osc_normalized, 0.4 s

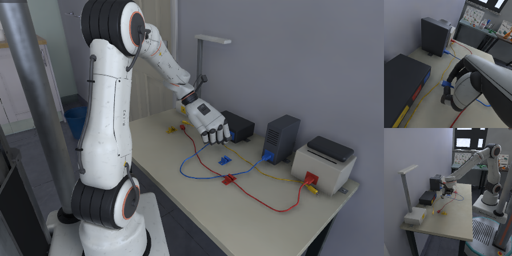R 458 309 28, 28 11 -95, 38 -92 1, 4, tips 25 48 154, 26 82 156, 9 64 91, -14 61 81, -31 59 74. Base. Camera 117 -435 530, 26 84 -48, 96 -29 2

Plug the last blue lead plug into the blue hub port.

[0.223, 0.083, -0.029, -0.007, 0.008, -0.018, 1.00, 0.002, 0.025, -0.012, 0.007, -0.032, -0.014, 0.000, 0.000, 0.000, 0.000, 0.000, 0.000, -0.004, 0.007, -0.009, 0.000, 0.000, 0.000]
